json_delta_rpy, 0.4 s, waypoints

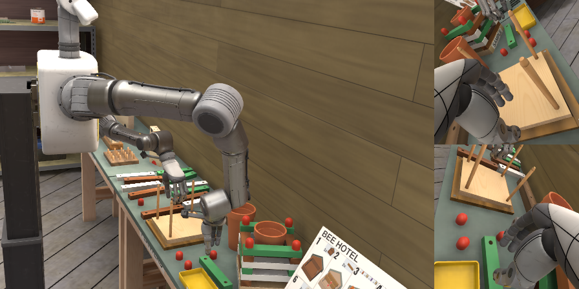R 446 -294 114, 0 0 -100, 42 91 0, 35, tips 14 25 134, 25 76 135, 6 76 135, -11 77 131. L 429 93 105, 1 -1 -100, -33 94 -1, 41, tips 14 -22 134, 25 -79 135, 6 -79 135, -11 -80 131. Camera -37 -1546 926, 34 88 -33, 94 -34 7

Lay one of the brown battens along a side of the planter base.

{"right": {"position": {"x": -0.1, "y": 0.3, "z": 0.1}, "thumb": {"thumb_x": -0.1, "thumb_y": -0.4, "thumb_z": -0.8}, "index": {"index_x": 0.0, "index_y": 0.1, "index_z": 0.0}, "middle": {"middle_x": 0.0, "middle_y": -0.3, "middle_z": -0.1}, "ring": {"ring_x": 0.0, "ring_y": -0.4, "ring_z": -0.1}}, "left": {"position": {"x": -24.5, "y": 66.0, "z": -54.1}, "rotation": {"roll": 0.2, "pitch": -0.1, "yaw": -9.5}, "grip": 0.38, "thumb": {"thumb_x": 0.3, "thumb_y": -0.2, "thumb_z": 0.0}}}
